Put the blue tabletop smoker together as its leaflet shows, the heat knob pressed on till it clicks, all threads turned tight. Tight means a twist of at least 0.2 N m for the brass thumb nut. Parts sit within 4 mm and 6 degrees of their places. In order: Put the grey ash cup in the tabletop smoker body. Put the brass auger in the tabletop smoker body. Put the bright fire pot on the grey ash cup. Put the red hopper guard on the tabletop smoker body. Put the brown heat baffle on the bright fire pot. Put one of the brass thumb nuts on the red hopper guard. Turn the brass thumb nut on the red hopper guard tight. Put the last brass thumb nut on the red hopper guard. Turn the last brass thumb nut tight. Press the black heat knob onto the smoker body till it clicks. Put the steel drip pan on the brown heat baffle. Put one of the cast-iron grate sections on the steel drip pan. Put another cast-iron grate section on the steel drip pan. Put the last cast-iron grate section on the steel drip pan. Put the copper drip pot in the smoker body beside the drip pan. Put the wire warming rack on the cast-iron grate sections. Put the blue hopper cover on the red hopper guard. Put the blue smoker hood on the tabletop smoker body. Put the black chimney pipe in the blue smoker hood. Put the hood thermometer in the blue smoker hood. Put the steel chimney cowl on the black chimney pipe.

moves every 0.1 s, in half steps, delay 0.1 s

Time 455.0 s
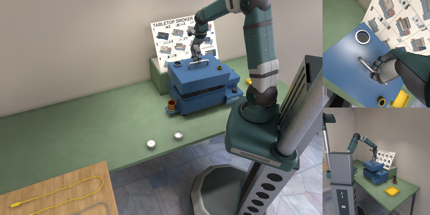C543 R545662515523580445469560574007t516537623i524559625m507560625e579564452

R499498496
R499502498
hold
hold
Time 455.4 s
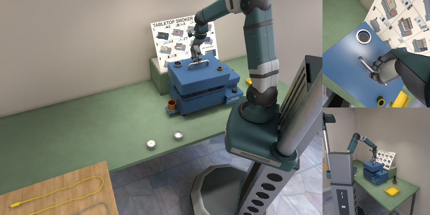C543 R545663514524580445468560573007t516536624i524559625m507559625e579564452

hold
R500504500
R499514498500498500500
R501522496500496500500t502525489
R501524496500496500500
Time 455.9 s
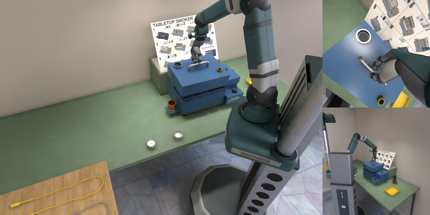C543 R546665514525580445467560573007t516536624i524559625m507559624e579564452

R503522497
R501522498500498500500
R499520502
R497516505t502524490i497485494
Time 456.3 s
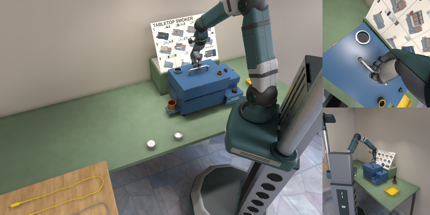C543 R546672513526580446465560572007t516536624i524559625m507559624e578565454

R498512507
R497506505
R497502503
R499502502t502524490m499488494
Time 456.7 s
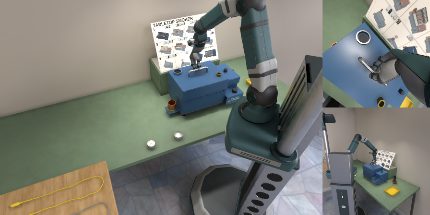C543 R545674514526580446465560572007t516536624i524558625m507558624e577567456

hold
hold
R499496502t501524490i497487495m499490494
hold
hold
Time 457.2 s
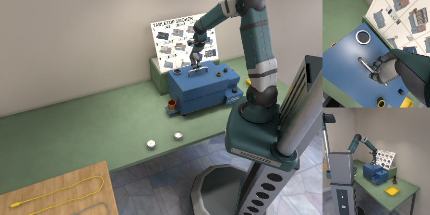C543 R545674515526580446466560572007t516536624i523558625m507558624e577567457

R500496500
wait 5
R500500500t501512496i499493497m499494497
Rt500499500i500499500m500499500
Rt500498500i500502500m500502500
Rt500496500i500504500m500504500
Rt500490500i500511500m500511500
Rt500485500i500514500m500515501
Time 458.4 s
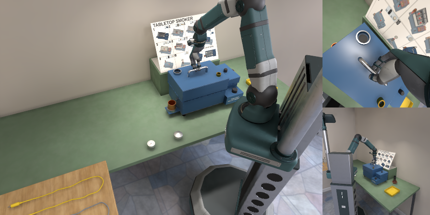C543 R545674515526580446465560572013t516533624i523561625m507561624e577567456

Rt500489500i500510500m500510501
hold
hold
hold
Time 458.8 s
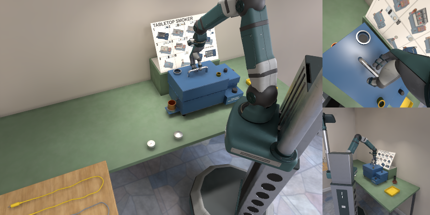C543 R545674515526580446465560572038t516520624i523573625m507573625e577567456

hold
hold
R500478500t500494500i500506500m500506500
R499454498t500493500i500508500m500508500
R496430491500498500500
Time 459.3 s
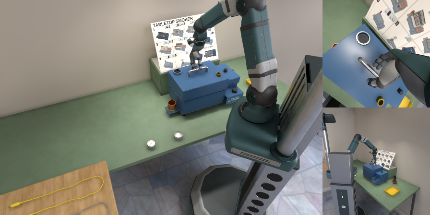C543 R545671515526580446465560572044t516517624i523576625m507576626e577566456

R487420483502496501500
R469436459504492501500
R452462434505486503500
R443492422505482503500
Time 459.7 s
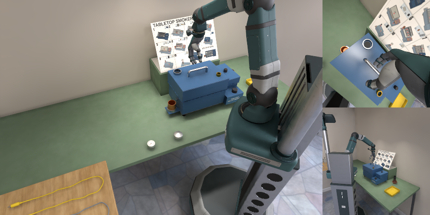C543 R541657508527582449461558572053t515513624i523581625m507581625e580562447

R440516419505480503500
R438526419505480505500
R437528417505480505500
R439528415506480507500
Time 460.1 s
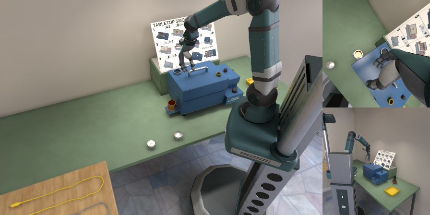C543 R528660491532584457449554567053t515513624i523581625m507581625e579559437

R439528415506480507500
R437526415504478507500
R437526415504478507500
R437528415504478507500
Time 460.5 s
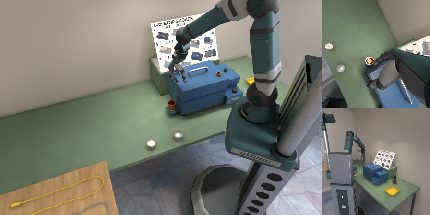C543 R515666473534588466436548560053t515513624i523581625m507581625e578558432

R436528413504478507500
R436528413502478508500
R438528413503480510500
R439528417503480510500
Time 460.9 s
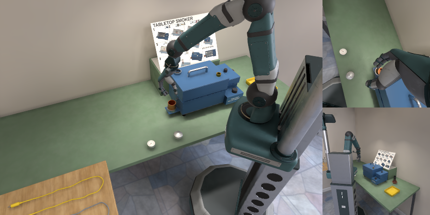C543 R503672456535590474424544549053t515513624i523581625m507581625e573559428

R442526420502482508500
R449522431500486508500
R461516444500490506500
R479508466501494504500
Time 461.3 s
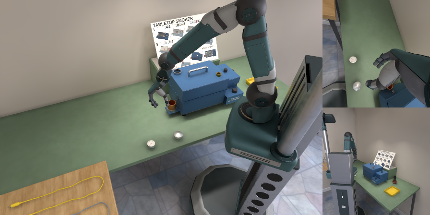C543 R492677441533592479417539539053t515513624i523581625m507581625e566560426

R493504487
hold
hold
R499500498500500500500
B495500495
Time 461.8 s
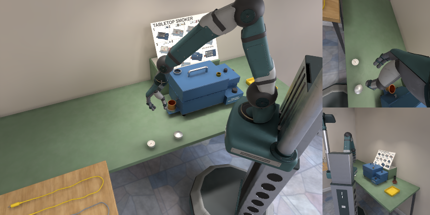C543 R490678438532592480416538538053t515513624i523581625m507581625e564561425

B486500485
B477501474
B468501464
R502500501 B459502456
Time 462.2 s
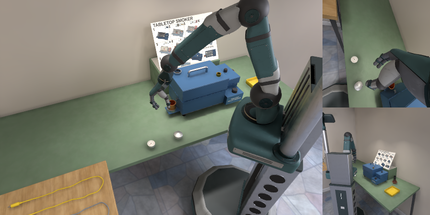C543 R496678441531592478417538542053t515513624i523581625m507581625e570561425

B451502447
B445503439
B439504432
R501498502 B435504427
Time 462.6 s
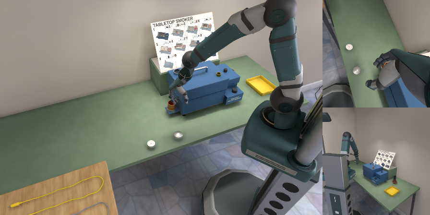C543 R521678450528592473425538554053t515513624i523581625m507581625e591561421

B433504426
B432505423
B432505423
B433505425
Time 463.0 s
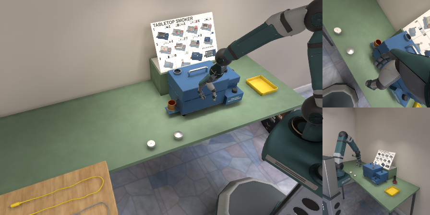C543 R557677455521592468439538570053t515513624i523581625m507581625e619561411

B436504430
B440504434
R498502501 B446503439
B453503447
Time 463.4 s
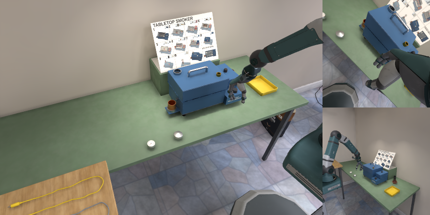C543 R592677451513592464456538581053t515513624i523581625m507581625e643561395

B460502456
B469502466
R498500501 B478501477
B488501488
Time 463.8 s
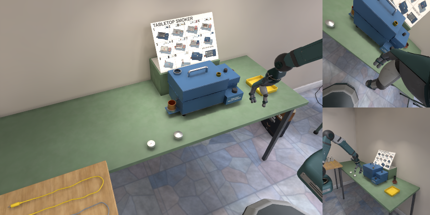C543 R614677445508592463468538587053t515513624i523581625m507581625e656561383

B498501493
B508501488
R499502502 B518500475
R501502502 B527500460
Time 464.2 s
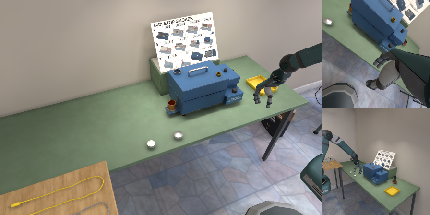C543 R617677444507593463469538587053t515513624i523581625m507581625e658561381

B535499449
R501500504 B543498439
B549497431
B554496425
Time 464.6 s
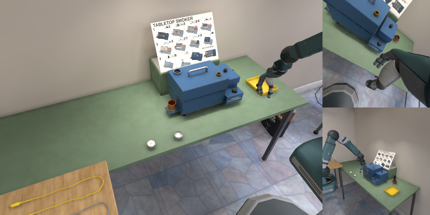C543 R627677465502593462481538591053t515513624i523581625m507581625e659561398

B558496421
R502500499 B560495420
B560495419
B560495421
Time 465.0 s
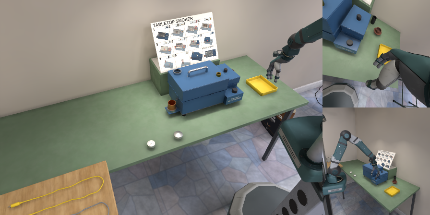C543 R650678498494592462502538593053t515513624i523581625m507581625e667561424

B557495426
B553496431
B547496440
B540497449
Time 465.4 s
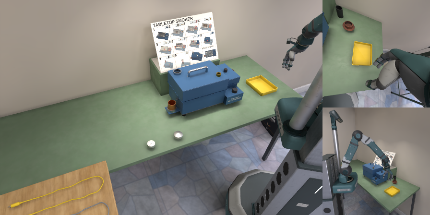C543 R681678524486592464522538590053t515513624i523581625m507581625e680561448

B532498461
B523498473
R498498499 B514498483
R498498499
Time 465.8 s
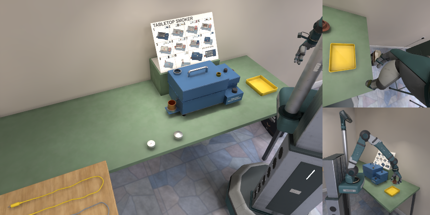C543 R701678536481592467534538586053t515513624i523581625m507581625e690561461

hold
hold
hold
hold
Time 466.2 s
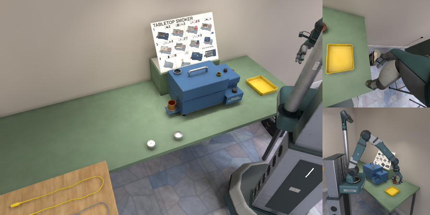C543 R702677537481592467535538586053t515513624i523581625m507581625e691561462

hold
R478504512504498501500 B500500500
R455510526510494499500
R435516537515492500500
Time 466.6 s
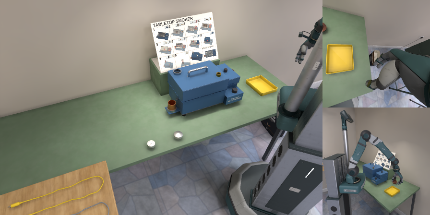C543 R700678538481593468534537586053t515513624i523581625m507581625e691561463

R420520543517492502500
R413522547517492504500
R408522551520492505500
R405522549520494507500
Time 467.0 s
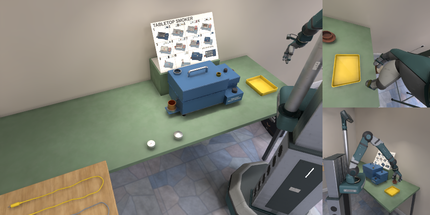C543 R685682547482596477528527592053t515513624i523581625m507581625e686563468

R405522549520494507500
R408520551519494510500
R408522551519496511500
R406522551519496511500
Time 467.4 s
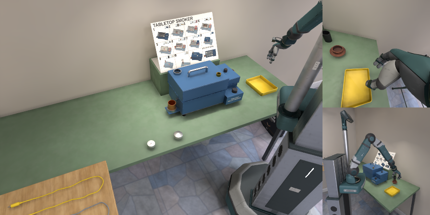C543 R665687558478597490522516596053t515513624i523581625m507581625e680567475

R408522551519496511500
R408522551518498514500
R408524551518498514500
R408524551519498516500
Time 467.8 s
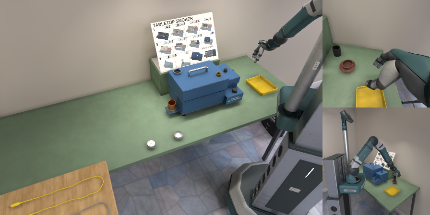C543 R643692571468595503518503598053t515513624i523581625m507581625e670577486

R410524550517498516500
R410522550517498516500
R410522552517498518500
R412524552515500519500
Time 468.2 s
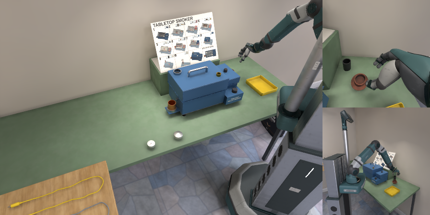C543 R626696581459591511517495598053t515513624i523581625m507581625e664584492

R412524552515500519500
R412526552515500519500
R417530548513500519500
R430540541510500516500
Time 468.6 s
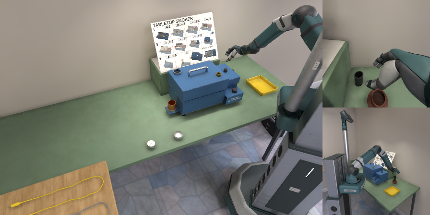C543 R606702592447583520517487598053t515513624i523581625m507581625e655598499

R446548532510500514500
R468550521
R486542510503500505500
R497524503
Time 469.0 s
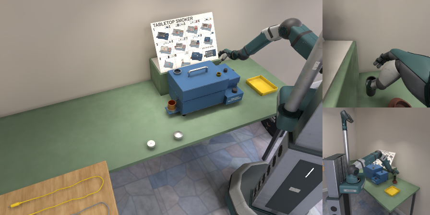C543 R593712599440576524518483597053t515513624i523581625m507581625e649616504

R501508502
hold
hold
hold
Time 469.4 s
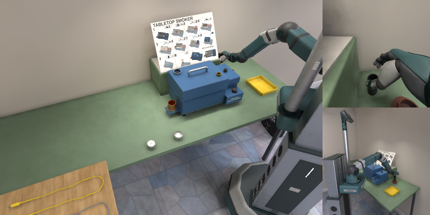C543 R593714600439575525518483597053t515513624i523581625m507581625e649617505

hold
R500516500
R500532500
R500540500502500499500
R500542500
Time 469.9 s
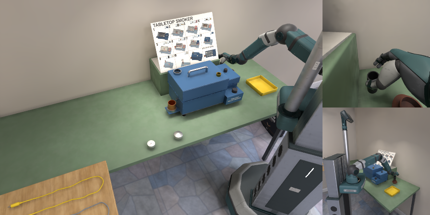C543 R593719600439575525518483597053t515513624i523581625m507581625e648620505

R500534500
R500524500
R502514499
hold
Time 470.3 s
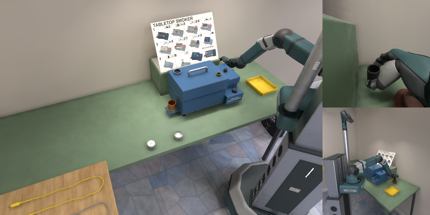C543 R593725600439575525518482597053t515513624i523581625m507581625e648626507

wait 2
Rt500506500i500495500m500495500
hold
Rm500495500
Rt500504500i500495500m500495500
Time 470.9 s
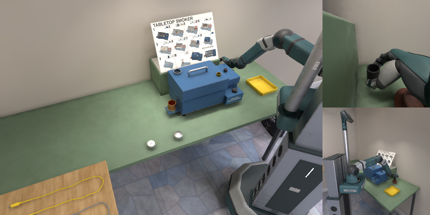C543 R593726600439575525518482597046t516517624i523578625m507578625e648626507

Ri501495500m500495500
Rt499503500i500495500m500495500
Rt499503500i500495500m500495500
Rt500498500i500501500m500495500
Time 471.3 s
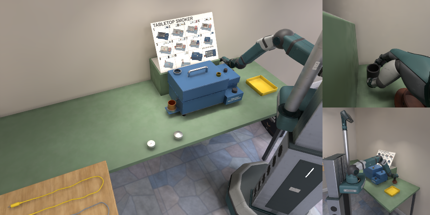C543 R593726600439575525518482597038t515520624i524573626m507572625e648626507

Ri500501500m500498500
Rt501512498i499494499m499495498
Rt501524494i499488497m499491496
Rt501520496i499489498
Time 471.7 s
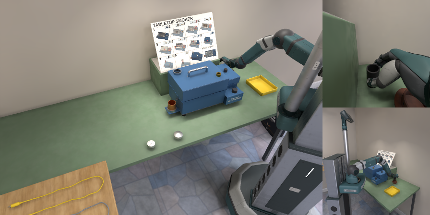C543 R593726600439575525518482597035t516520624i524571625m506569625e648626507

R501486498t501520496m500491497
R504462493t501521495i499489498m500491497
R512448474
R526450448t502523494i499488497m500489496
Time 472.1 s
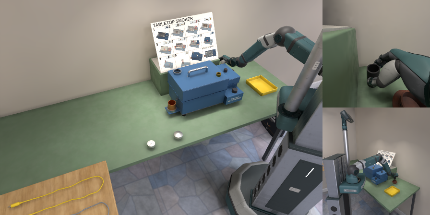C543 R594721598439575525518482597033t515521624i524570625m506569625e648623506

R537462428t503526493i498487497m500488496
R544480414t503529491i498486496m500487495
R548496407t503530491
R548500405498502501500i498486496
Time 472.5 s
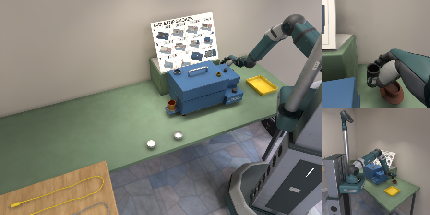C543 R603714582439575526519482597033t515521624i524570625m507568625e651607502

R548500405
R548502405
R548502405
R546502406
